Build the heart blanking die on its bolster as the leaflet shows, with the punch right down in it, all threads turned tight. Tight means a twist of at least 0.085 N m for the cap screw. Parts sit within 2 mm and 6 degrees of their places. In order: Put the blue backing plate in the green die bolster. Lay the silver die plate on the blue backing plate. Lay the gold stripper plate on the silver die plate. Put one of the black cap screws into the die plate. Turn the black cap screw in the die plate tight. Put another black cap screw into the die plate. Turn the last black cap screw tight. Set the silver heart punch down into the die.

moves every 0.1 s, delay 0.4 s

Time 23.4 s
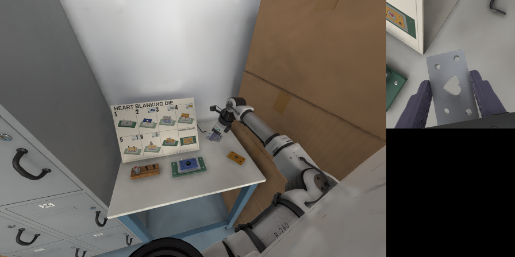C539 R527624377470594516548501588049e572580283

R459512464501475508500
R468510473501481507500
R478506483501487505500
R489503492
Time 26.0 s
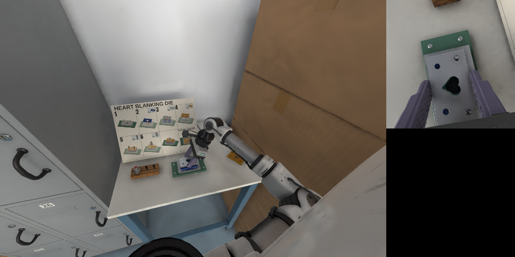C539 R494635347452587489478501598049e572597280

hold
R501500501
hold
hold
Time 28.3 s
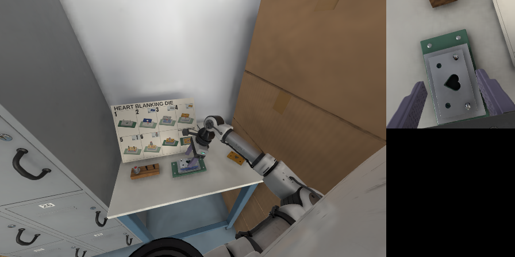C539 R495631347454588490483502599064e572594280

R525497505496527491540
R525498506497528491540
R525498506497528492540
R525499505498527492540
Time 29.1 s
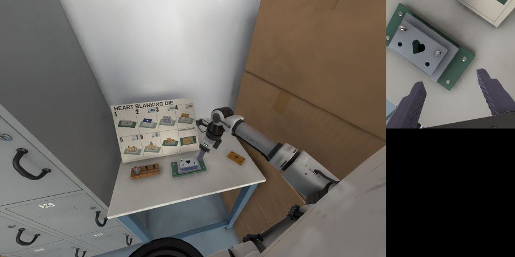C539 R515626351476597503554511583074e576575273

R525501505503528495500
R525501505503528495500
R526502505504528496500
R526502506506528496500
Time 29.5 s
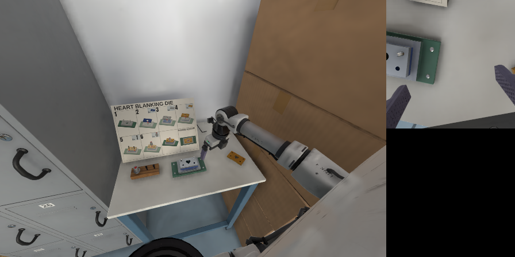C539 R525626353488599509583505555110e576569269

R526503506507528497500
R525503506507528498500
R525503505508528498500
R525504505509527498500
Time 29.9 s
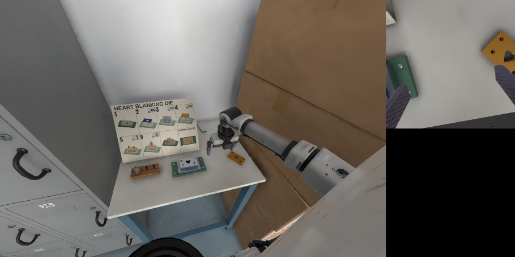C539 R536627355501599516599496517110e576564265

R524505505509527499500
R523507505510526499500
R521508505510524499500e503508496
R516506504508518500500
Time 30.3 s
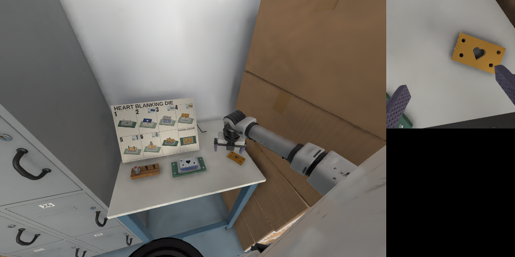C539 R547628357513596523597493475110e576562262

R510505502505511500500
R505503501503505500500
R501501500501502500500
hold
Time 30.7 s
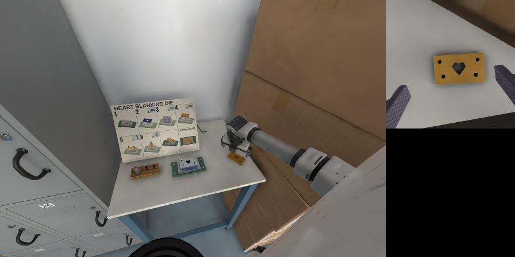C539 R557631359525592530580497441110e577563260

hold
R501505501500500500492
R502511501
R503519502
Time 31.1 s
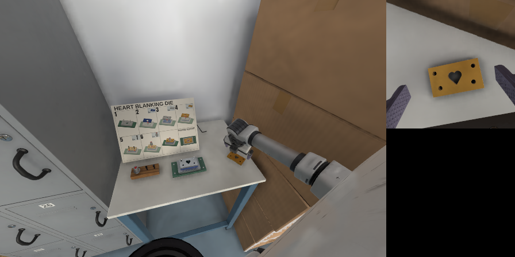C539 R560632359529591531574500432110e578565259

R504524502
R503524502
R503520501
R501513500
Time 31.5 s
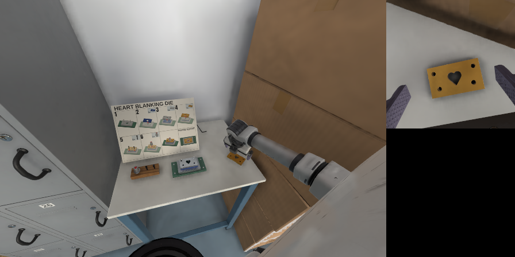C539 R560634359529591531573500432110e578566260

R500507500
R500502500
hold
R500500500500500500471
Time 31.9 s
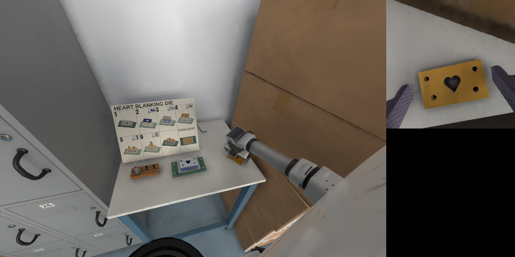C539 R561644360529591531573500432102e578571261

hold
hold
hold
hold
hold
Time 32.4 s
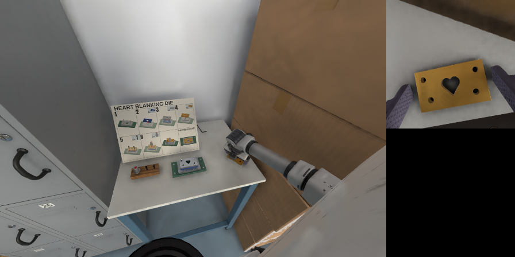C539 R561646360529591531574500432102e578572261

hold
hold
R500496500
R498491499500498500500
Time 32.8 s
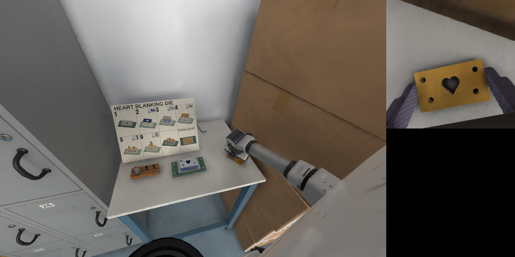C539 R561646360529591531573500432086e578572261

R491479498499494500500
R482469496498489500500
R469464493498484501500
R458464491498480501500
R450470490498478501500
R445477489498477501500
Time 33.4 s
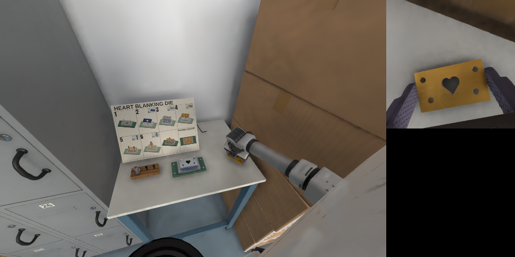C539 R560642360527591531576500435086e578570260

R442485488499477501500
R440491487500477501500
R439497487501477501500
R440501488502477500500
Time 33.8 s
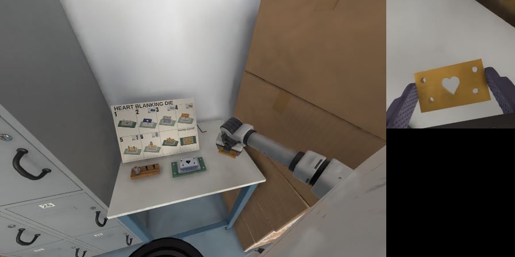C539 R544628357517592535591499458086e577562259

R443507488503478500500
R448512489503480501500
R461512491502485501500
R476509494502490500500
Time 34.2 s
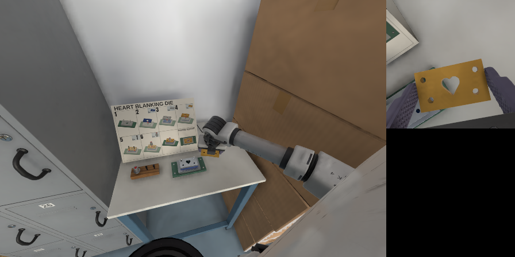C539 R519623352504592538599500490086e576560263

R489504498
hold
R500500500
hold
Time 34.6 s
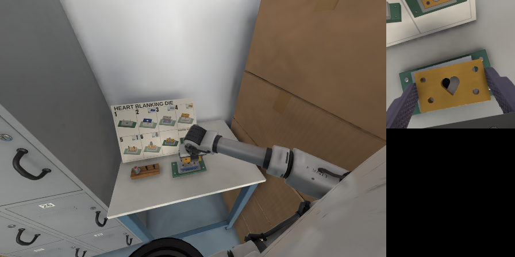C539 R498628348493591541598500518086e574563272

hold
R501500500
R501502500
R501504500
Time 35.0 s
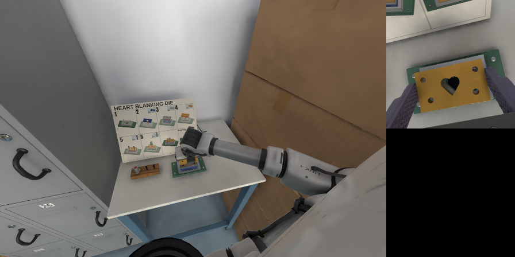C539 R495629348491591541598500522086e574564273

R501504499
R500504499
R500505500
R500506500
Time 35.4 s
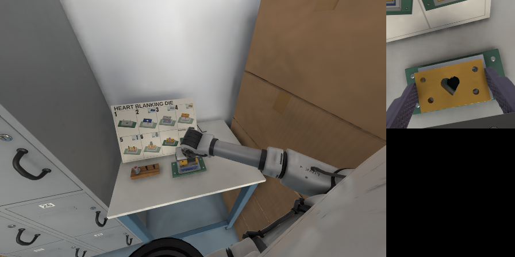C539 R495630348491591541598500522086e574565273

R500505500
R500503500
R500503500
hold
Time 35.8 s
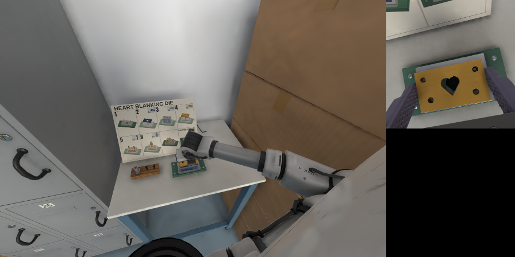C539 R495633348491591541598500522086e574566273

hold
R501500500500500500500
R501501500500500500515
hold
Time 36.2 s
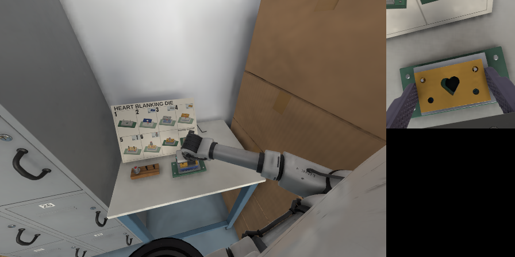C539 R495634348491591541598500522086e574567274

hold
R500500500
hold
hold
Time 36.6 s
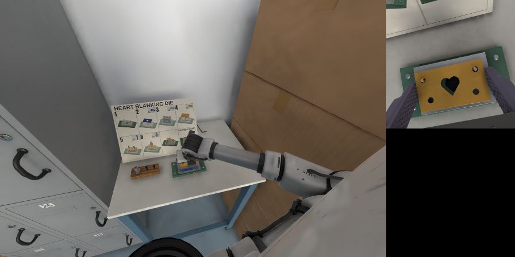C539 R495634348490591541598501522086e574568274

hold
hold
R500496499500499500500
R498490499499497499500
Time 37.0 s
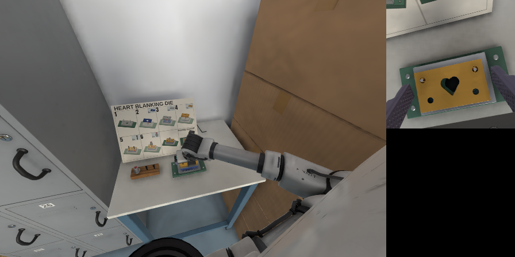C539 R495634348491591541598500522101e574567274

R493480499498490495500
R486473498498481491500
R476473495496472487500
R466476494495464484460
R459481493494460484460
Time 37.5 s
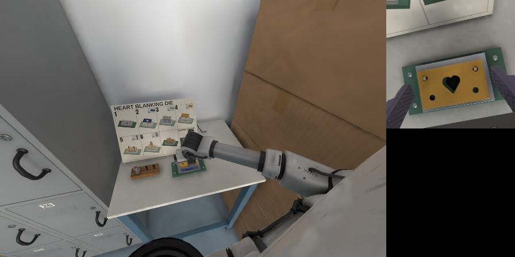C539 R495632348491591540597499525101e574566274

R456487493493459485460
R454494492493458487460
R453500492492457489460
R454507492492457490467
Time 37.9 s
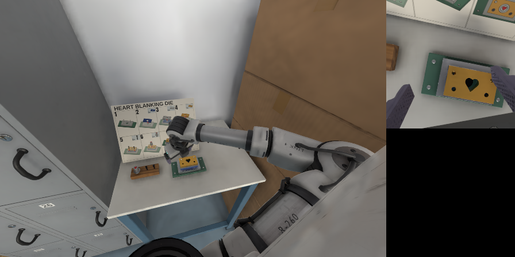C539 R483621346493595531575485564100e567555283

R456512493492457492500
R460518493492459494500
R465521494493462495500
R475519495494470497500
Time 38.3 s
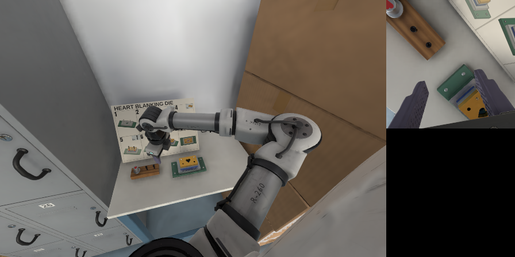C539 R464619343496599516520485597061e552552301

R485513497496480499500
R494507498498490500500
hold
hold
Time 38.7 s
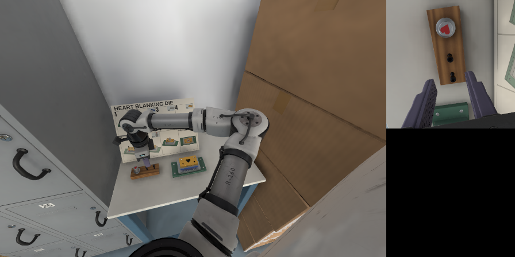C539 R448626341500600503463497593032e536557316

hold
R500503501500501500490
R500506502
R500511502
R500514502
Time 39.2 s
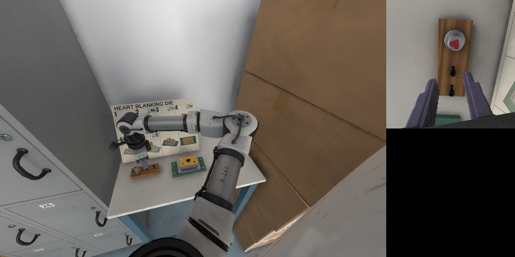C539 R445629340500600500451500587032e532561320

R499513502
R499511501
R500508500
R501505500
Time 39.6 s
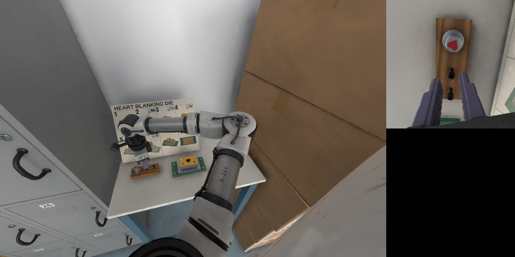C539 R445632341500600500452500588022e532562320

hold
R500501500
R500500500500500500478
hold
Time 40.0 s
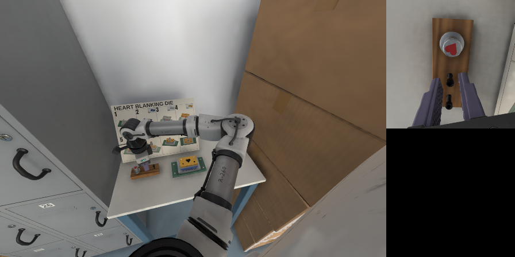C539 R445637341500600500452500588022e532564321

hold
hold
hold
hold
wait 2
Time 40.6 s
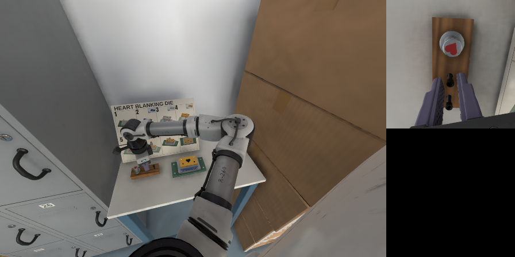C539 R445637341500600500452500588011e532565321

R500497500
R500493500
R500488500
R501483499500498500500
R505479498500492500500
R510476497500484500500
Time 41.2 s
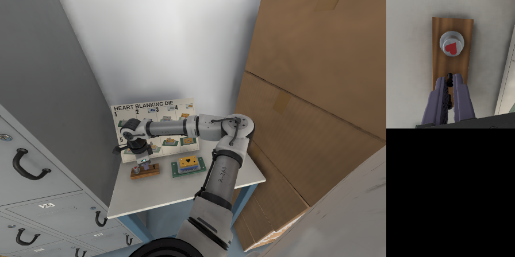C539 R445636341500600500452500588009e532565321

R519476497501474499500
R527478497501466499500
R534482497500461499500
R538486498500459499500
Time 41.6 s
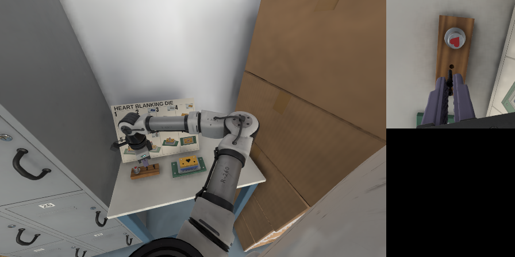C539 R447628341500600500445500584009e533562320

R540490499500459499500
R540494501500459499500
R540499502500459499500
R540502504500459499500
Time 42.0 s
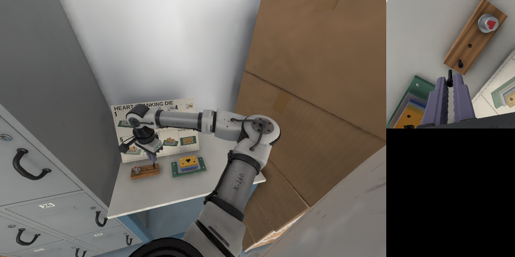C539 R459620339500600500412500547009e543560313

R538505507500460499500
R534508509500463499500
R525508508500472499500
R516507506500481499500
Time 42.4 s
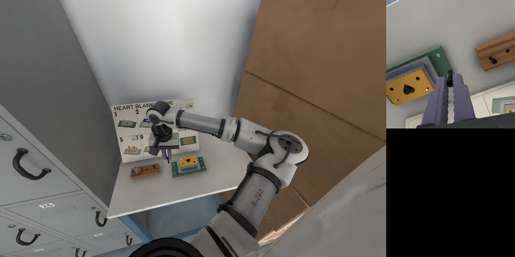C539 R475618339500600500401500489009e556566303

R507504503500490500500
hold
hold
hold
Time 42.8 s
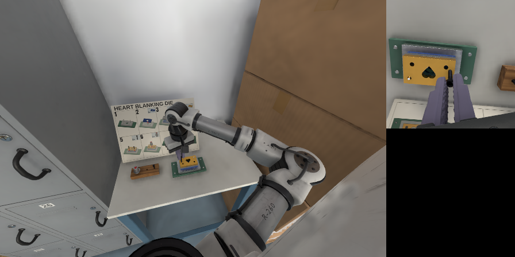C539 R488621342500600500417500445009e563573295

R500501500
R500502500
R500504500
R499505500
R499505500
R499505500501500500500
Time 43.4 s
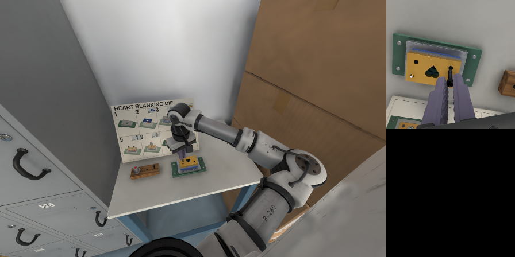C539 R489621343500600500420500440009e564574295

R500505500
R500506500
R500506501
R500505500
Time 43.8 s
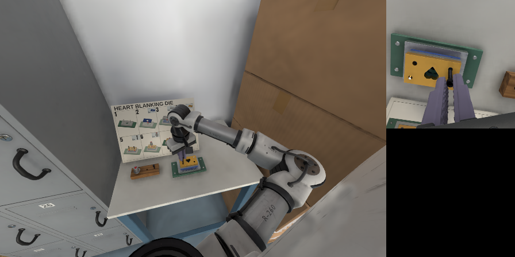C539 R489623343500600500420500440009e564575295

R500505500
R500505500
R500505500
R501505500
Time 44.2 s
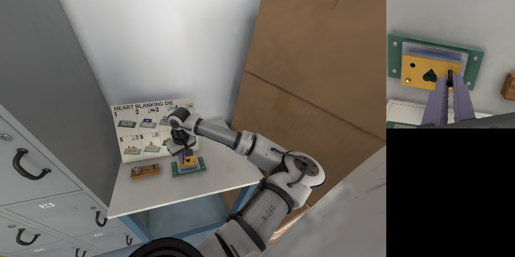C539 R489626343500600501420500440009e564576295

R501505500
R500505501
R500505501
R500506500
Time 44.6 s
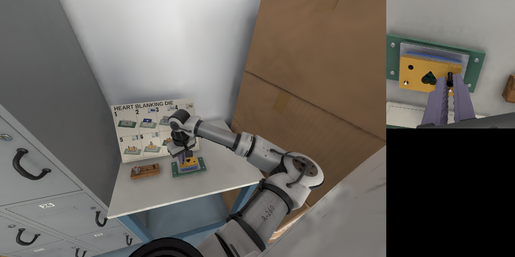C539 R489628343500600500420500440009e564577295

R500506500
R500505500
R500503500
hold
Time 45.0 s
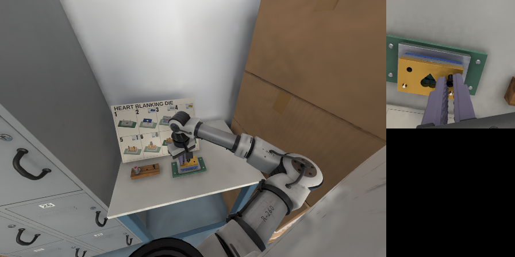C539 R489630343500600500420500440009e565579295

hold
hold
R501499500500515500500
R501499500499531500500
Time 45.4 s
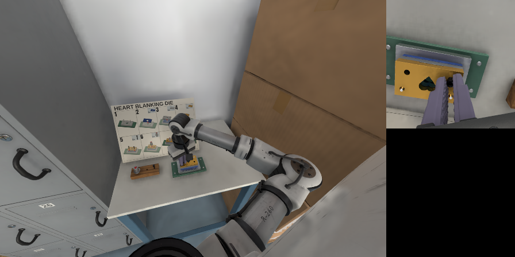C539 R489632343500600501420500440009e565580294

R501499500499545500500
R501499500499552500500e499498501
R500499500500556500500
R500499500500557501500
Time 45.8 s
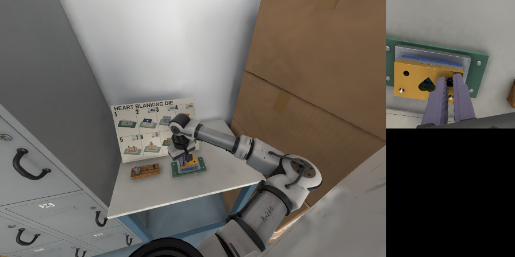C539 R489632343500600501415500447009e565579294

R500499500500557501500
R500499500500557501500
R500499501500557501500
R500499501500556501500
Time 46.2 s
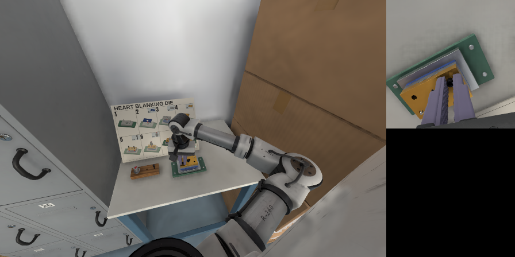C539 R489632343501600500401501515009e564578295

R500499501500556501500
R500499501500557501500e500495499
R500499501500557500500
R500499501500557500500
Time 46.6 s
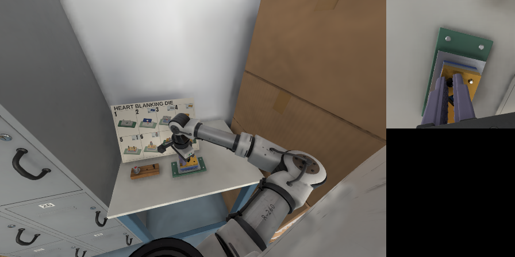C539 R489632343500600500444500583009e564575294

R500499501501557500500
R500499502501557501500
R500499502501556501500e499493499
R500499502500556500500
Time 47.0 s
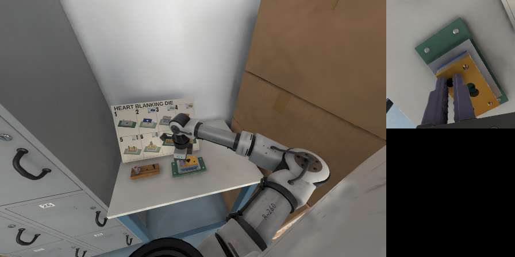C539 R489632342500600499523501597009e564572294

R500499502500557500500
R500499502501557500500
R500499502501557500500e499492499
R500499502501557500500
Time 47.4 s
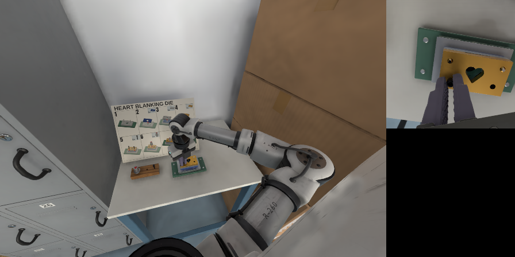C539 R489632342500600500587500549009e564569293

R500499502501557500500
R500499502501556501500
R500499501500556501500
R500499501500555500500
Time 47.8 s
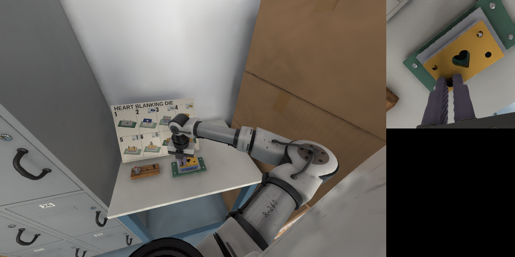C539 R489632342500600499595500470008e563565293

R500499501500549500500
R500499501500539500510
R500499501500523500507e499497500
hold
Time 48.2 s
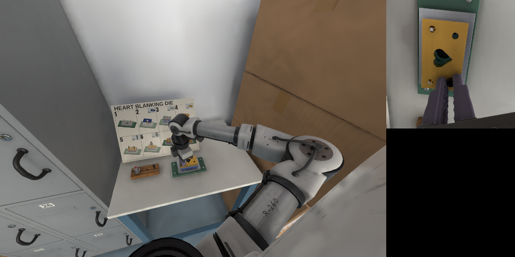C539 R489632342500600500543500410008e563560293

hold
hold
hold
hold
